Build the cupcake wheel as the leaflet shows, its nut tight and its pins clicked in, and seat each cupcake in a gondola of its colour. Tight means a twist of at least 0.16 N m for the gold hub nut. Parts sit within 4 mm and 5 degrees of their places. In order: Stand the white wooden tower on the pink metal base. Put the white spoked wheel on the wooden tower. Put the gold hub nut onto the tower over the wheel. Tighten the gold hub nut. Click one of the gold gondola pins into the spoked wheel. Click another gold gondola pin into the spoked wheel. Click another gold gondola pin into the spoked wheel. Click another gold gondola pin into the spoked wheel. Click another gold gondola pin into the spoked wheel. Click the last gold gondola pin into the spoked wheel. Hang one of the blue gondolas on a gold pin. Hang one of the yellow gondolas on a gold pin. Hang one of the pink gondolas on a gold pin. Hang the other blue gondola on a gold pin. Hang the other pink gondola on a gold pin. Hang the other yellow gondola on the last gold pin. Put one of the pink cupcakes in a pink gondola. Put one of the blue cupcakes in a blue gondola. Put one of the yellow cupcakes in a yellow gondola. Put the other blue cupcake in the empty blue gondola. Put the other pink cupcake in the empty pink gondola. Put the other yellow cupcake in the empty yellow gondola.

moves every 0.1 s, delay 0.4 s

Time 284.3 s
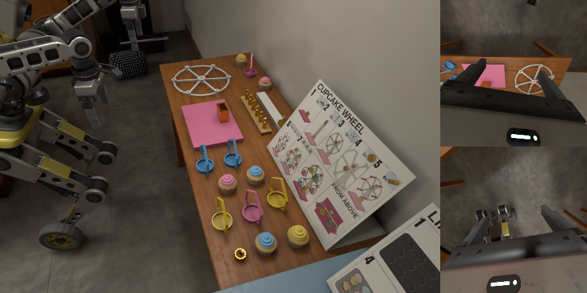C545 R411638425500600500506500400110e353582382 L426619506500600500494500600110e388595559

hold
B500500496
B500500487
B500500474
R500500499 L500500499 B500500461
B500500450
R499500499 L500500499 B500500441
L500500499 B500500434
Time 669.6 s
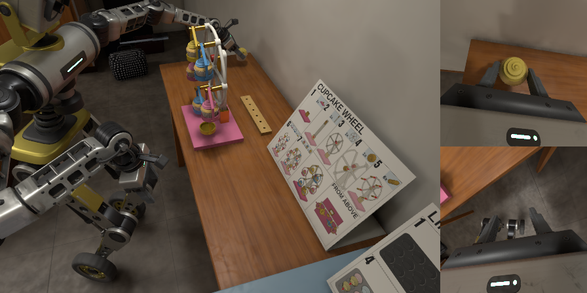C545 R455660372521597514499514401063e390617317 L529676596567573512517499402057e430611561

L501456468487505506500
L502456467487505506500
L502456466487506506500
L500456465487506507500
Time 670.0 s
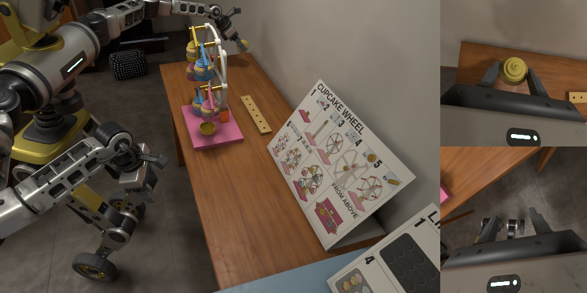C545 R455660372521597514499514401063e390617317 L529657584562578494512483402057e428606563

L497456465487505507500
L493458464489503507500e505485495
L490460463492502507500
L485462463494501507500
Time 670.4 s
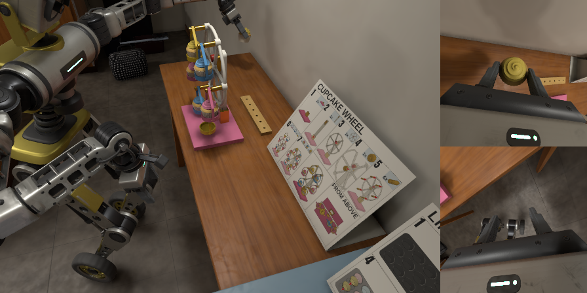C545 R455660372521597514499514401063e390617317 L529640571554581476507468406057e432601561

L481465463495501508500
L478468463497500508500
L475470463499498508500
L472472463500497508500
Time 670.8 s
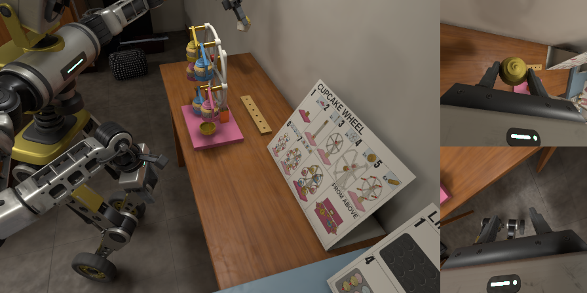C545 R455660372521597514499514401063e390618317 L524620553543583463509456411057e432596560

L470474464501497508500
L468477464503497508500
L466479464504497508500
L465481465505496509500
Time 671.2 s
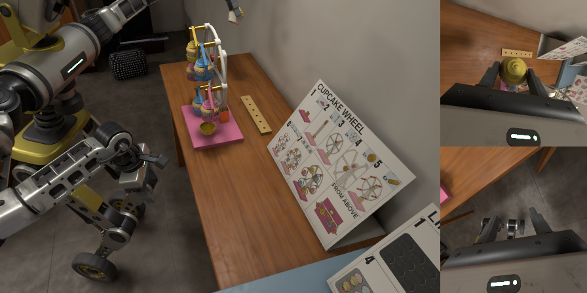C545 R455660372521597514499514401063e390618317 L512607537534587464517457412057e430593561

L464482465506495509500
L462484465507495509500e504484494
L464487468507496508500
L478492480505498505500
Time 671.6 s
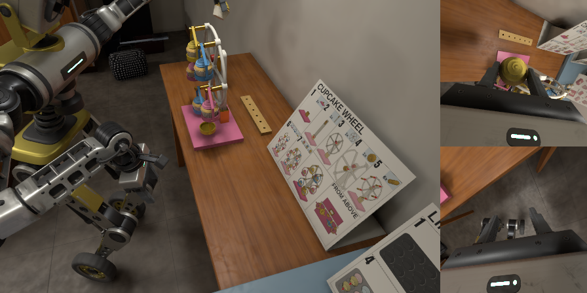C545 R455660372521597514499514401063e390618317 L499599524526592471527465410057e429590560

L493498493
hold
hold
L484497483503498503500
